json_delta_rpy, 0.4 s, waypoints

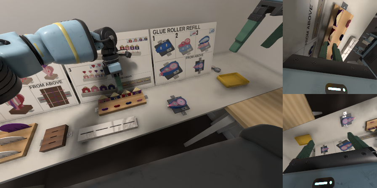R 418 -401 1102, 0 0 -100, 0 100 0, 110. L 554 13 885, -33 -8 -94, -92 -19 34, 17. Base. Camera 213 -17 1225, 62 -14 -77, -23 -97 0

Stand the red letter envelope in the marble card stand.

{"right": {"position": {"x": 0.0, "y": -0.1, "z": -0.1}}, "left": {"position": {"x": -15.7, "y": -6.4, "z": -44.1}, "rotation": {"roll": 0.5, "pitch": -0.2, "yaw": -0.1}}}
